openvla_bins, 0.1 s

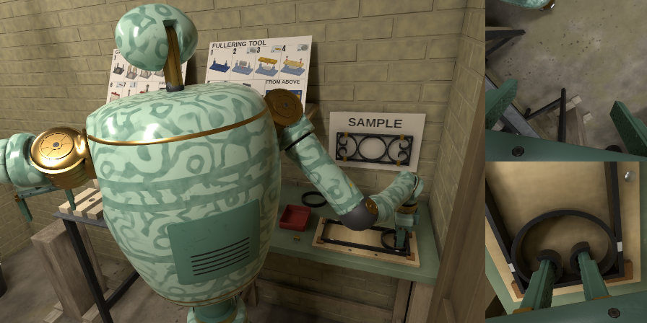R 523 262 1032, 9 91 40, 37 -40 84, 28. L -583 153 945, 9 90 42, -92 23 -31, 110. Base. Camera 741, -9 -90 -42

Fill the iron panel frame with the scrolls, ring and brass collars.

128 128 129 128 128 128 0 128 128 128 128 128 128 255 128 128 128
